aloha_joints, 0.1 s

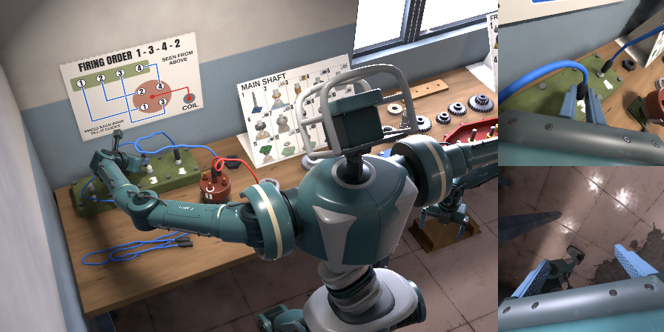R joints 48 101 -114 125 -135 35 -90, 137 -431 695, 0 0 -100, -70 -71 0, 110. L joints 73 52 -81 43 136 -60 -74, 638 405 885, 49 -60 -64, -74 -67 7, 16. Torso joints 360. Base. Camera -785 543 2211, 67 -24 -70, -37 -93 -3
[1.266, 0.902, -1.407, 0.744, 2.381, -1.050, -1.294, 0.15, 0.844, 1.762, -1.995, 2.174, -2.348, 0.619, -1.572, 1.00, 0.360, 0.000, 0.000, 0.000]

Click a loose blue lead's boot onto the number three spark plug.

[1.250, 0.870, -1.375, 0.697, 2.389, -1.066, -1.410, 0.00, 0.844, 1.762, -1.996, 2.174, -2.349, 0.619, -1.572, 1.00, 0.360, 0.000, 0.000, 0.000]
